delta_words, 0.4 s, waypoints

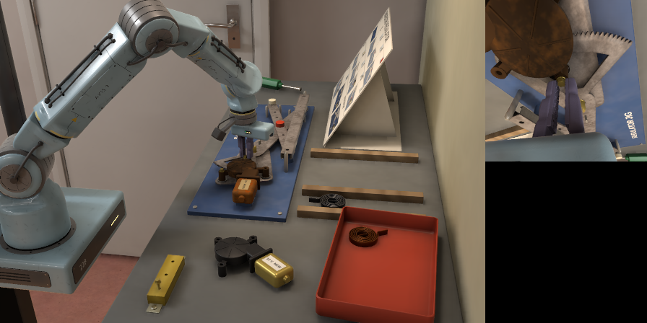R -22 673 1368, 0 100 0, -88 0 48, 9. Base. Camera 727, -2 46 89, 100 4 0

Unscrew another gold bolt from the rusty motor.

R left 3 near 4 ccw 51 close 9
